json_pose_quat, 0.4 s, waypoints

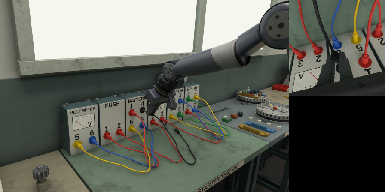R 639 153 119, 53 10 -84, -19 98 0, 12. Base. Camera -78 557 423, 85 -44 -28, -45 -89 3
{"arm": {"position": [0.639, 0.153, 0.119], "rotation": [0.282, -0.093, 0.954, 0.025], "gripper": 0.012}, "base": [0.000, 0.000, 0.000]}

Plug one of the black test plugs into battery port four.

{"arm": {"position": [0.656, 0.156, 0.119], "rotation": [0.283, -0.093, 0.954, 0.025], "gripper": 0.000}}
